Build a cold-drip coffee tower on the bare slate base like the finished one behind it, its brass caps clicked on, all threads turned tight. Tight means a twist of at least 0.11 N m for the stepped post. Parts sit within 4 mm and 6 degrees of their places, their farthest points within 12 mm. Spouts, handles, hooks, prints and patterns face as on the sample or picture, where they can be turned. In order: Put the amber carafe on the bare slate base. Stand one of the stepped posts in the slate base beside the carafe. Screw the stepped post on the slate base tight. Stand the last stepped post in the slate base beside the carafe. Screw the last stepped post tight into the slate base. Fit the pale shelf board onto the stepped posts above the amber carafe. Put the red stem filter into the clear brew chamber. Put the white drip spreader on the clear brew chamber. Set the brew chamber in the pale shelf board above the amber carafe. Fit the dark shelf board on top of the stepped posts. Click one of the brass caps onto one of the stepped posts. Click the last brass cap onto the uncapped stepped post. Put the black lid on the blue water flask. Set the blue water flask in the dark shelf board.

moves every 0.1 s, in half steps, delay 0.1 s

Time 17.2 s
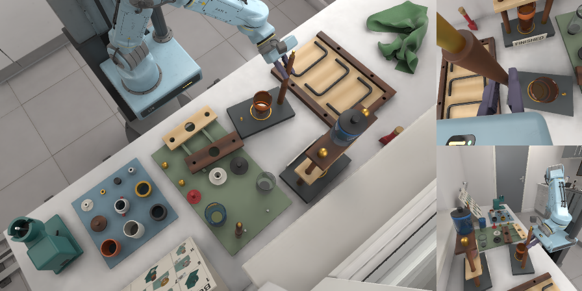C569 R539713387552554434422499438015e445641411

hold
hold
R499500497
R494500495
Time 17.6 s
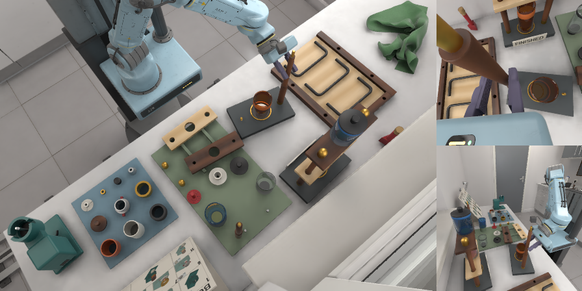C569 R539713387552554434422499438028e445641411

R492500494
R495500497
R498500499
hold
hold
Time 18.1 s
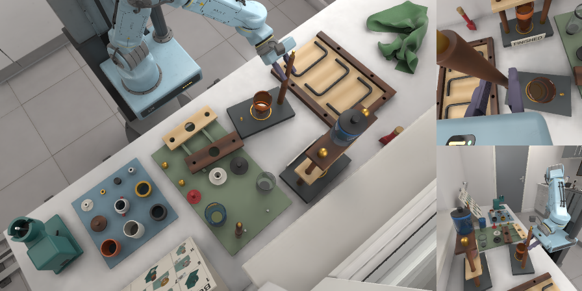C569 R538713386552554434422499438028e444641411

R500476500506500505503
R499452497513502511503e473488500
R499442497521502517503e471490495
R501448498527500522500e480496490
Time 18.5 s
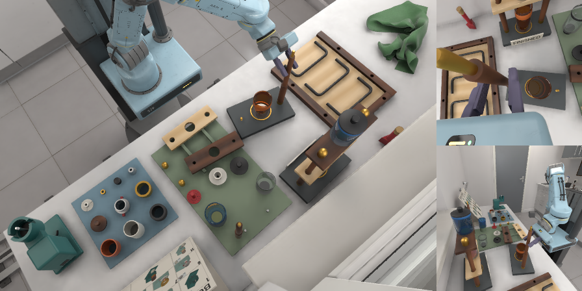C569 R537705386547563439421499438031e440639411

R502444501529500523500e489500486
R499450502529500523500
R499474502531500524500
R499496502531500524500
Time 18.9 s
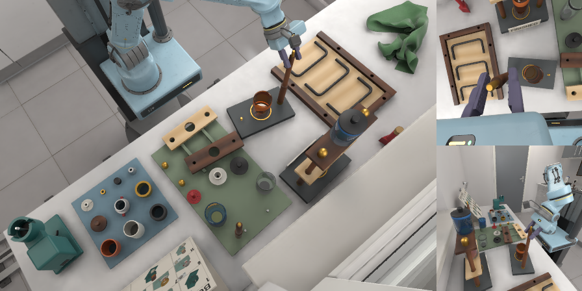C569 R537696386534583455422499438031e440640407

R499508502531500524500
R497508501529502523500
R496506503529502523500
R497506505531500524500
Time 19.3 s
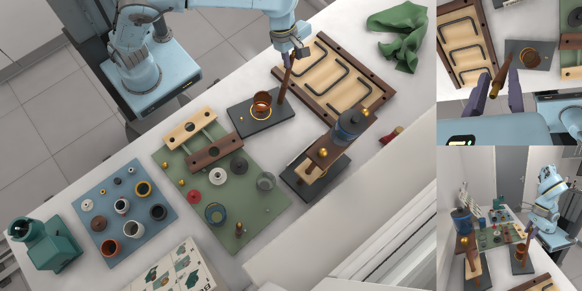C569 R537697387519595475421500438031e446645400

R497506505531500524500
R496506503529502523500
R496504503523502518500
R498504504516502512500
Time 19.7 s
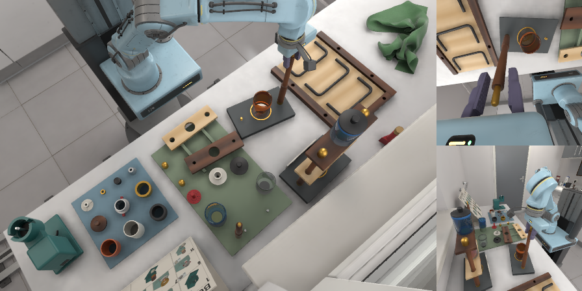C569 R536698388503600496421500439031e454651395

R498502504
hold
hold
hold
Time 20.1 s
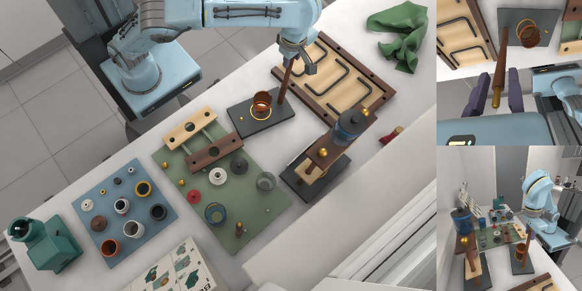C569 R536698389501600499421500439031e455652395

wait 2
R505500503
R510500507499500502469
hold
R503500504
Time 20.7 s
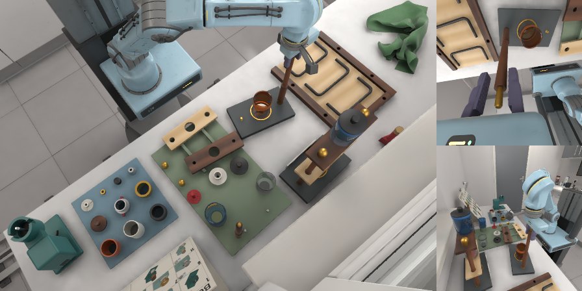C569 R538698389500600499421499439025e457653395

hold
hold
hold
R500502500502506501500
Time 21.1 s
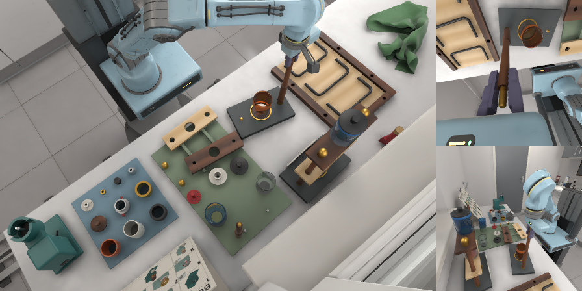C569 R538698390500600499421499439015e457653395

R499504502500540500500
R497506505500576500500
R499506506500596500500
R499506506500600500500e499496511
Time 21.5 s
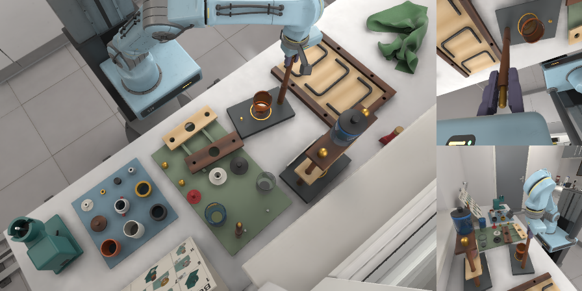C569 R537698390500600499404500472015e457652398

R501506507500604500500
R502506505501600498500
R504506506501602498500
R505506504501602498500
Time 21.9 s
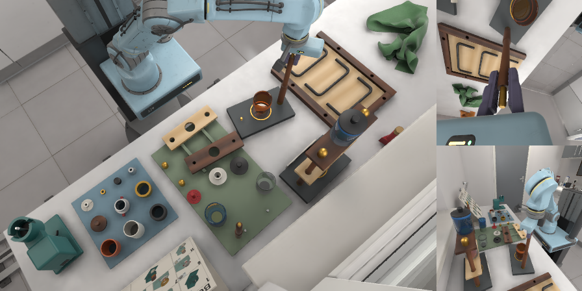C569 R537698391500600499408500538015e457651400

R506506505500602500500
R507504503500602500500
R508504502501602498500
R508504502501604498500
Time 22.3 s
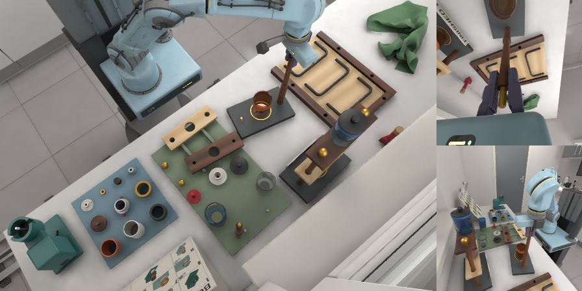C569 R538698392500600500459500591015e458650404

R507504499501604498500
R508504497501604498500
R508504497500604500500
R507504495500602500500e507502508
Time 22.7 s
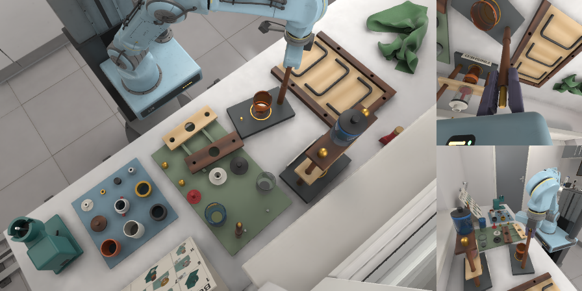C569 R540698392500600500534500594015e460650407

R505504494500600500500e506500505
R505504494500602500500e506500510
R503504493500602500500e506502512
R502504492500602500500
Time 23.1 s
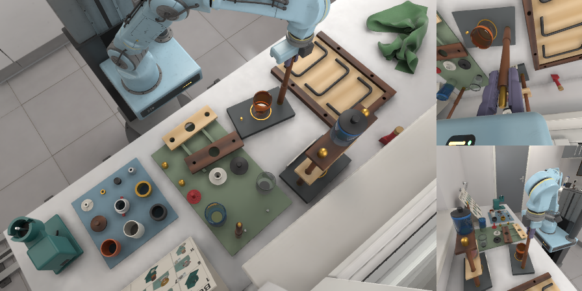C569 R541698392500600500589500545015e462650410

R502504492500602500500
R500504491498602499500
R497504492498604499500
R497502492500602500500
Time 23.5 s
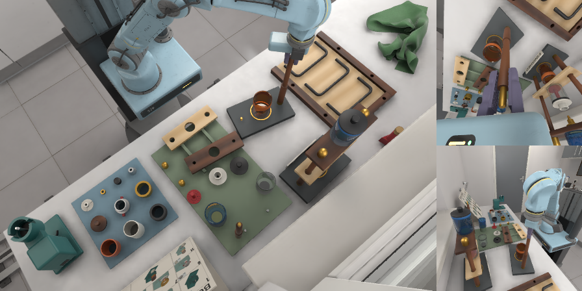C569 R541698390500600500596500471015e463651412

R496502494500604500500
R494502495500602500500
R494502495500602500500
R493502497500602500500
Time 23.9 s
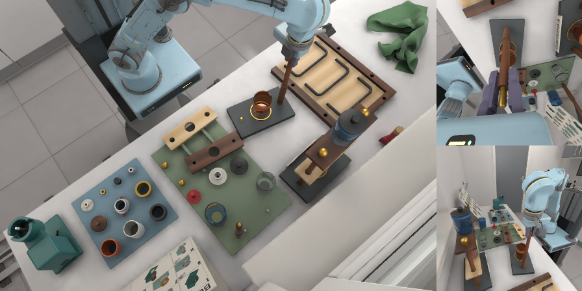C569 R540698389501600500550500413015e464650416

R494502499500602500500
R494502499500602500500
R493502501500602500500
R495502502500598500500
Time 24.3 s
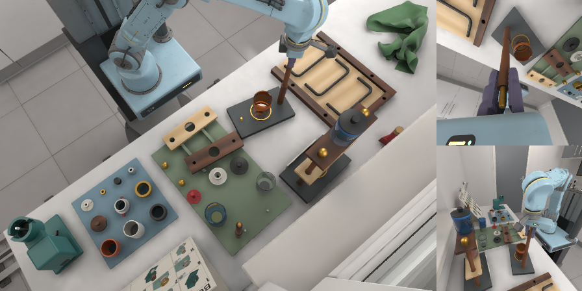C569 R539698389501600500476501403015e464650420

R497502501500564500500
R498502499498522499500
hold
R500502500500500500500
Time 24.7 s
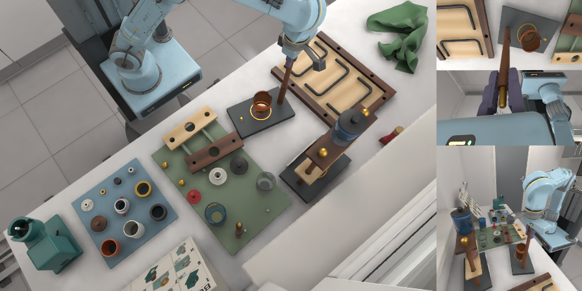C569 R538698389501600500434501425015e464649423

hold
hold
R501502498500498500513
hold
hold
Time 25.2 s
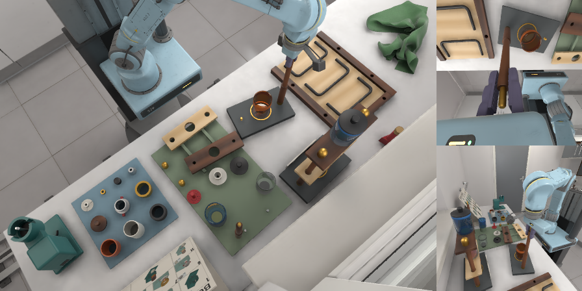C569 R538698389501600500434501425018e464649423

hold
R500498500498496499500
R500498496498462499500e494498486
R501498489500422500500
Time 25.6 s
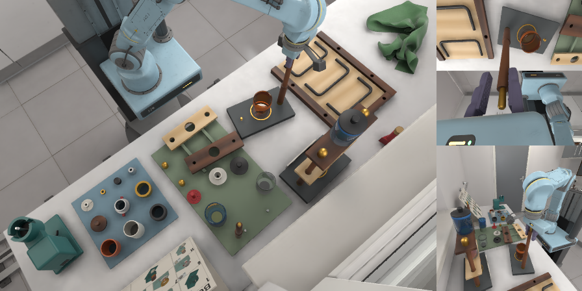C569 R538698389501600500437500422028e464649423

R503498488500402500500
R509500495500398500500
R511500501500396500500
R513500502499398502500
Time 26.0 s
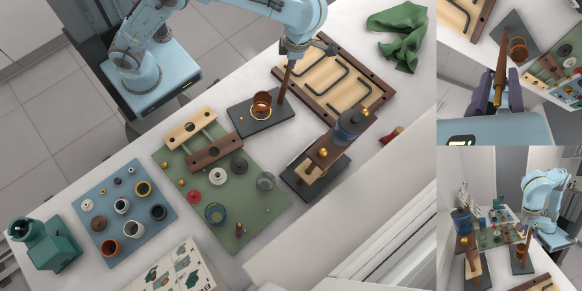C569 R539698387501600500514500401028e463650417

R512500503499396502500
R511500505500398500500
R508502506500398500500
R506500510500398500500
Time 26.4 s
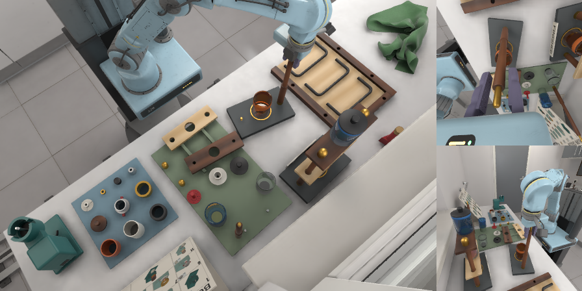C569 R542698388501600500579499438028e464651413

R506500512499398502500
R504500511499398502500
R500500513500396500500
R497500512500398500500
